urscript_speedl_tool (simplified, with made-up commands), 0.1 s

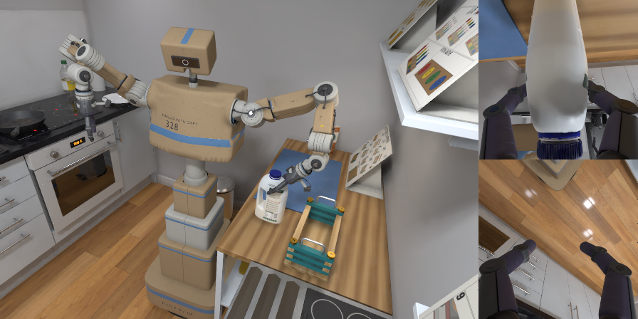R -558 506 1015, 0 100 0, 32 0 -95, 62, tips 0 -40 146, 0 39 147. L 195 669 949, -57 76 29, -45 0 -89, 67, tips 0 42 146, 0 -42 147. Base. Camera 837, 4 50 87, 100 -7 0

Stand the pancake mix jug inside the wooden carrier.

right: speedl(in_tool([0.000, 0.000, 0.000, 0.00, 0.00, 0.00]), a=5)
right: rq_move(130)
right: set_thumb([0.000, 0.000, 0.000])
right: set_index([0.000, 0.000, 0.000])
left: speedl(in_tool([-0.044, -0.004, -0.062, -0.07, -0.01, -0.06]), a=5)
left: rq_move(239)
left: set_thumb([0.000, -0.023, -0.009])
left: set_index([0.000, 0.028, -0.019])
set_base([0.000, 0.000, 0.00])
